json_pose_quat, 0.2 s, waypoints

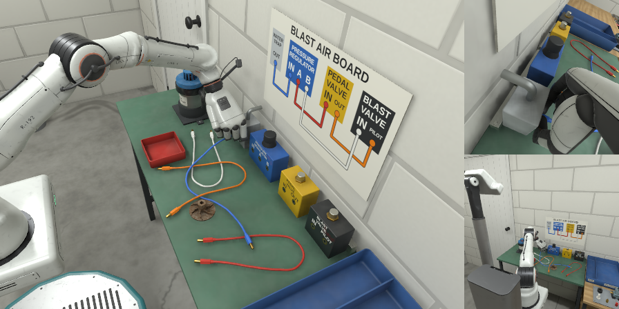R 786 191 38, 24 12 -96, -2 -99 -13, 0, tips 22 52 154, 26 77 157, 9 64 89, -14 61 80, -31 60 72. Base. Camera 354 -635 796, 33 66 -67, 90 -44 1
{"arm": {"position": [0.786, 0.191, 0.038], "rotation": [0.063, -0.991, 0.018, -0.119], "gripper": 0.000, "thumb": [0.022, 0.052, 0.154], "index": [0.026, 0.077, 0.157], "middle": [0.009, 0.064, 0.089], "ring": [-0.014, 0.061, 0.080], "little": [-0.031, 0.060, 0.072]}, "base": [0.000, 0.000, 0.000]}

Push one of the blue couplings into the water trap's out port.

{"arm": {"position": [0.795, 0.192, 0.039], "rotation": [0.093, -0.988, 0.017, -0.121], "thumb": [0.029, 0.081, 0.137], "index": [0.033, 0.048, 0.135], "little": [-0.030, 0.060, 0.073]}}
